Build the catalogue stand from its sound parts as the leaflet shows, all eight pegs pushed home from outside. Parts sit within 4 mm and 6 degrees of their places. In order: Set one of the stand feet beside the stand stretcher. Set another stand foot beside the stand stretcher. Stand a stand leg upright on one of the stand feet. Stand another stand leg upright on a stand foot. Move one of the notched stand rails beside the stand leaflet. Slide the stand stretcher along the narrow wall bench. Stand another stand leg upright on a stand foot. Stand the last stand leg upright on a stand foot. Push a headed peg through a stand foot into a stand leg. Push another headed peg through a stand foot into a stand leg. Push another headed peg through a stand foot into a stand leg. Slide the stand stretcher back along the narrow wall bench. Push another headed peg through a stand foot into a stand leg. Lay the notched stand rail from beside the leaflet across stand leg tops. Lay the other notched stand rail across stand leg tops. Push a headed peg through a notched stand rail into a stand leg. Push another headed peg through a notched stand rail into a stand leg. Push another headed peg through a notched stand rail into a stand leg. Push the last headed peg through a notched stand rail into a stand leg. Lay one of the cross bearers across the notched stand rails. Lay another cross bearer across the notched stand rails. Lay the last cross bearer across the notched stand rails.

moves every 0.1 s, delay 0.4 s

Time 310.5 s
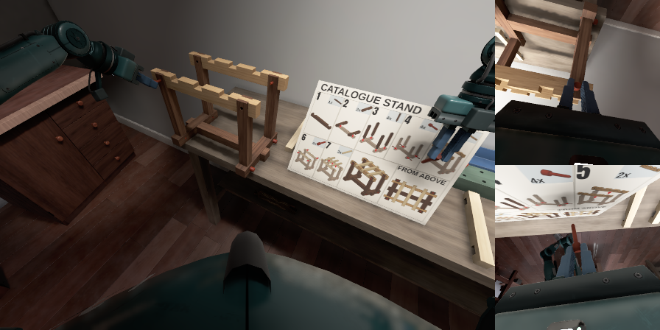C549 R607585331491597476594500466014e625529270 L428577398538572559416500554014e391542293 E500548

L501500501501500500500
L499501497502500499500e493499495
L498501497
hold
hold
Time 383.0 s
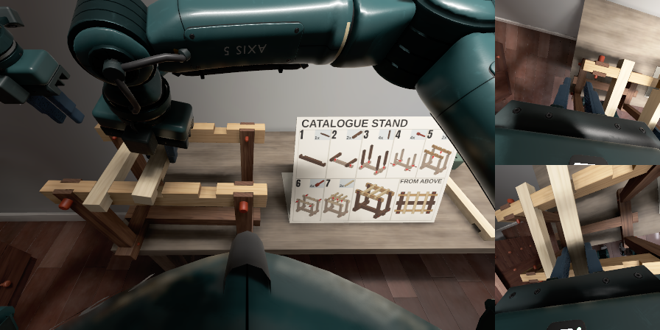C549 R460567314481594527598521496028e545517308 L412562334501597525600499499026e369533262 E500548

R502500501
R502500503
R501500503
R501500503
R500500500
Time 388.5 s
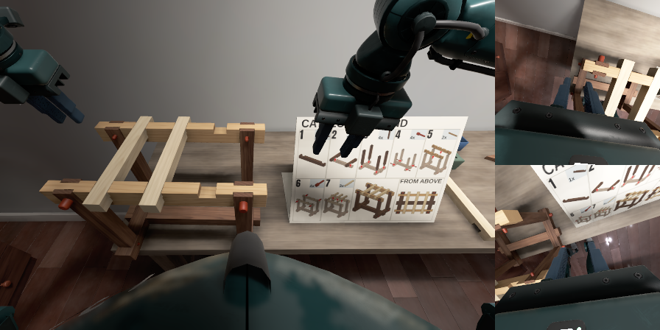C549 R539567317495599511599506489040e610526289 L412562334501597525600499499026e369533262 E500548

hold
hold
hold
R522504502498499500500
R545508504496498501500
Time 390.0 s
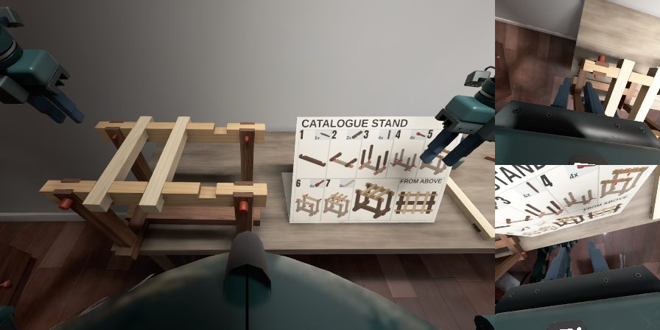C549 R600579322489599495599511495040e631537256 L412562334501597526600499499026e369533262 E500548

R548521505504499498500
R547522506505499498500
R546525506506499498500
R544528506508500497500
R543533505509500496500e501502498
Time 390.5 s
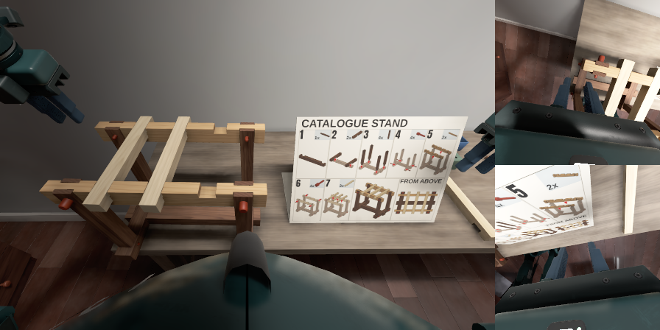C549 R624587324489599496599511498040e632539252 L412562334501597526600499499026e369533262 E500548

R541537504510500496500e501502498
R537540505511500496500
R531541505512500496500
R522537504510500497500
R514531503507501497500
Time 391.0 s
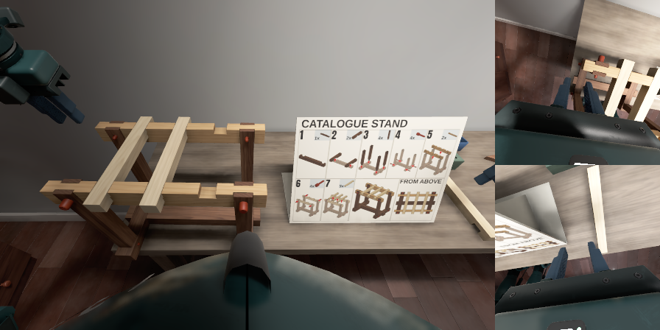C549 R651605327493599509600507500040e632541251 L412563334501597525600499499026e369533262 E500548

R506520502504501498500
R502511501
hold
hold
hold
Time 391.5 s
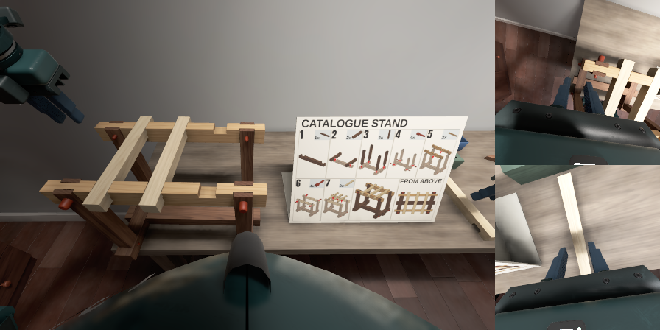C549 R663624329499597525600501500040e631545252 L412562334501597525600499499026e369533262 E500548

R500505500
R500510500
R500516500
R500519499
R500519499
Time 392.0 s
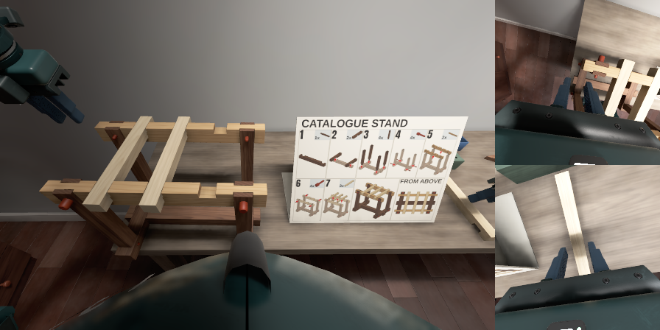C549 R664625329499597526600501500040e631546253 L412562334501597525600499499026e369533262 E500548

R500517500
R500513500
R499508500
R500504500
hold
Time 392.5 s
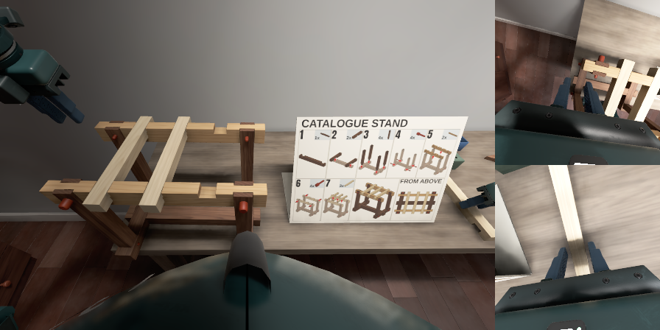C549 R664634329499597526600501500040e630549256 L412562334501597525600499499026e369533262 E500548

hold
hold
R500500500500500500460
hold
hold
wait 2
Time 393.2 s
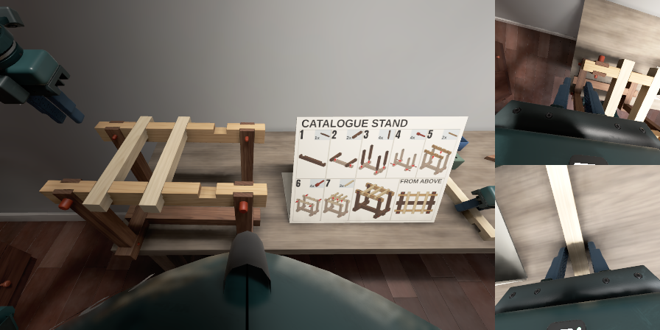C549 R664638329499597526600501500040e629551258 L412562334501597525600499499026e369533262 E500548

hold
R500498500
R500494500
R500487500
R499477501
R498467503501500501500
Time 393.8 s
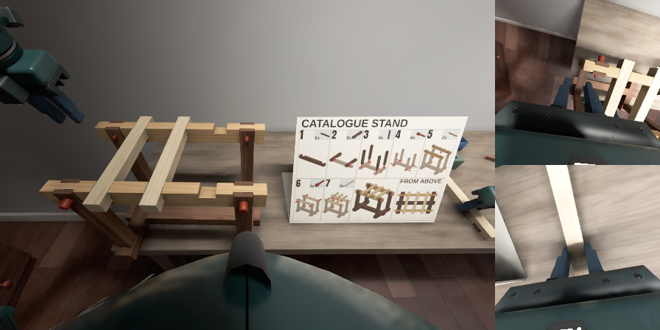C549 R664638329499597526600501500028e629551258 L412562334501597525600499499026e369533262 E500548

R496458507502499501500
R493452511502499501500
R491448515502500502500
R490446517502500502500
R489447517503499502500
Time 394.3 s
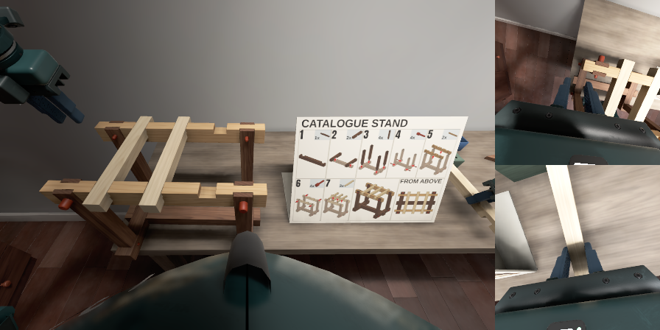C549 R663626330498596527600502500028e631547254 L412562334501597525600499499026e369533262 E500548

R488447516503499502500
R486447515503500502500
R483448514503500502500e499489506 Le500500499
R479449512e498488506
R475452509502499501500
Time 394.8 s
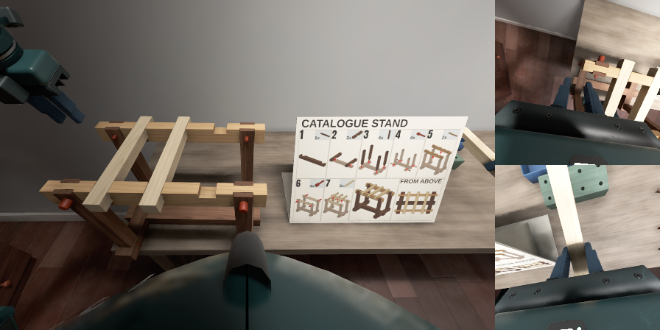C549 R658597338496595531600504502028e632541251 L412562334501597525600499499026e369533262 E500548

R469457505
R464462501500500501500
R458468497499501501500
R454475493499501500500
R451481490498501499500
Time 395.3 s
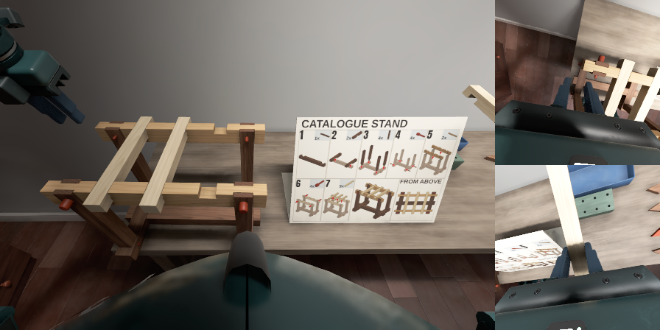C549 R647570344493594535600506502028e631536254 L412563334501597525600499499026e369533262 E500548

R450485488497501499500
R448489488497501499500
R447492488497501499500
R445495487497501499500e496493511
R444496488497501499500e495491514
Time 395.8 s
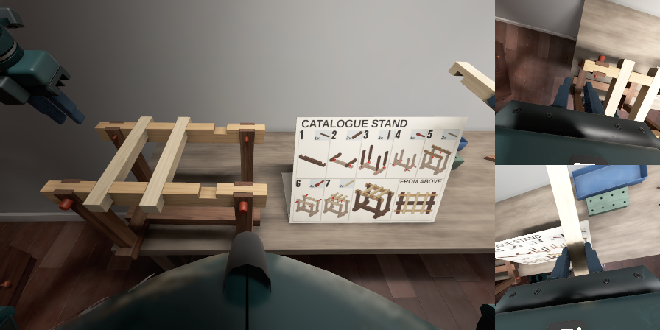C549 R623555340496594533600505500028e631534253 L412563334501597525600499499026e369533262 E500548

R444497489497500498500e492489520
R457499492e493492517
R479500496499500500500
R496500499
hold
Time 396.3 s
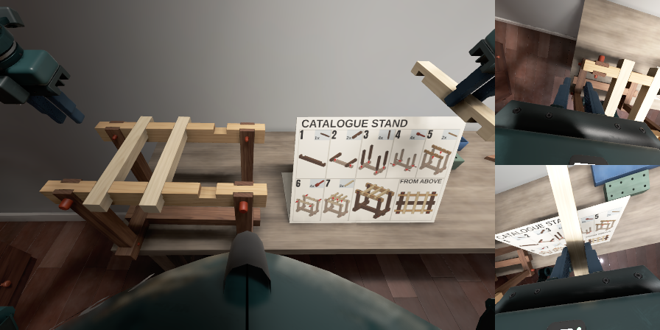C549 R594551333500596528600501497028e630531258 L412562334501597525600499499026e369533262 E500548

hold
R476499498499500498500
R452499494499501497500
R442499494499501497500
R443499495499500498500
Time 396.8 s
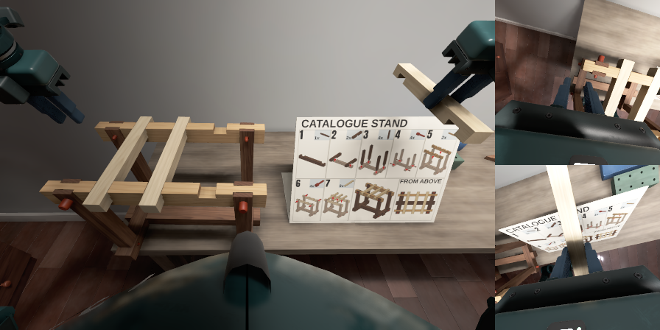C549 R586551332500596527600500497028e628529263 L412562334501597525600499499026e369533262 E500548

R444499495499500498500e471483536
R444500495499500497500
R445501495499500497500e463480533
R444502495499500497500e459475529
R443503494500500497500e455477527
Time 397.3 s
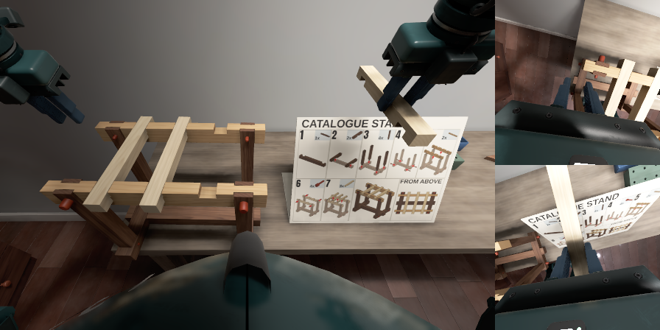C549 R560551329505597525600495496028e620524277 L412562334501597525600499499026e369533262 E500548

R444504493500500497500e452484526
R443506491500500497500e448488524
R443507490501500497500
R445508488501500497500
R446508486501499497500e444484507
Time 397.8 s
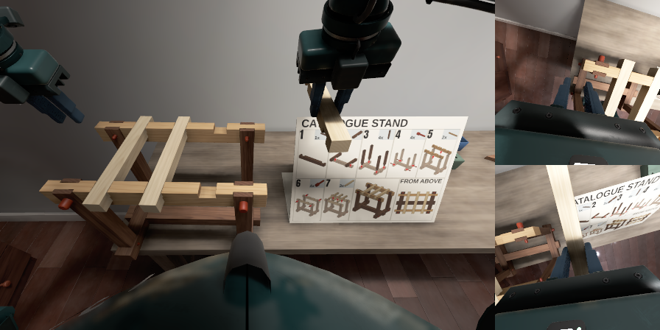C549 R530552326512596524599489496028e598512294 L412562334501597525600499499026e369533262 E500548

R448510484501499498500e445483501
R451511484501500498500e448492500
R461513486500500498500
R471513490500500498500
R483513494
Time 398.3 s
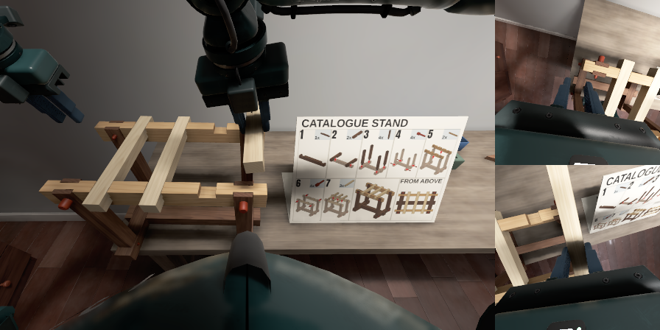C549 R499556319518595524598482497028e568506304 L412562334501597525600499499026e369533262 E500548

R493511497
R499507499
R500504500
R500502500
R500501500
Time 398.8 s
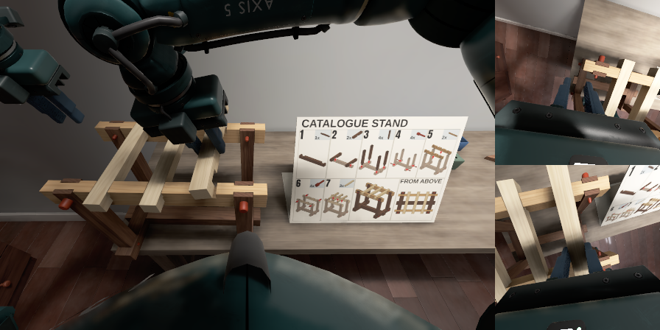C549 R483564313521595524598479496028e546505304 L412562334501597525600499499026e369533262 E500548

hold
R500500500
hold
hold
R500503500
R500506500
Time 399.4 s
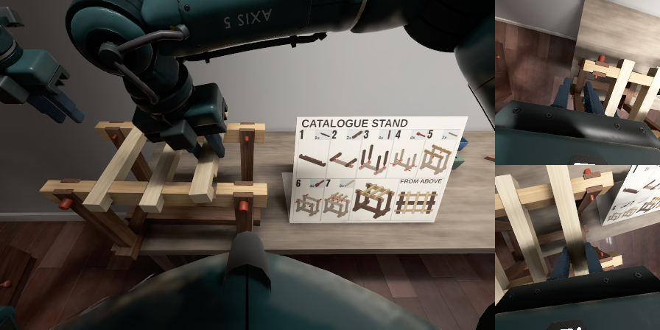C549 R482565313521595524598480496028e546506304 L412562334501597525600499499026e369533262 E500548

R500507500
R500506500
R499504499
R498501499
R498500500
R498499501
R498500502
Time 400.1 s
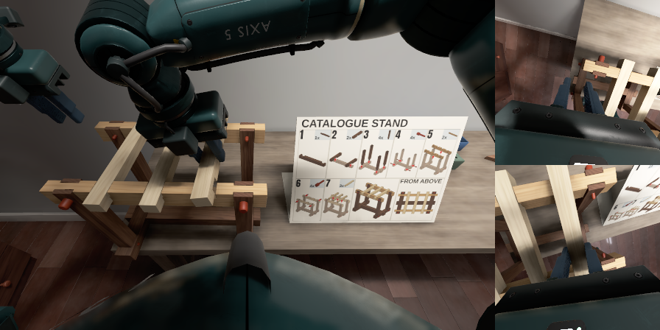C549 R482568313521595524598480496028e546508305 L412562334501597525600499499026e369533262 E500548

R499500503
R500500503
R500500503
R500500501
R500500499
